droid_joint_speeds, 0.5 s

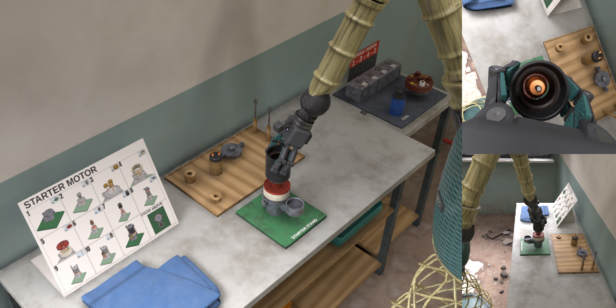R joints 156 10 1 134 38 5 125, 628 -232 219, 44 8 -90, 19 -98 1, 78. Torso joints 613. Camera 689 1177 1358, 4 -78 -62, -100 -5 0

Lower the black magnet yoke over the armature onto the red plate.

[-0.05, 0.05, 0.02, 0.00, -0.01, 0.07, -0.01, 0.41, 0.000]
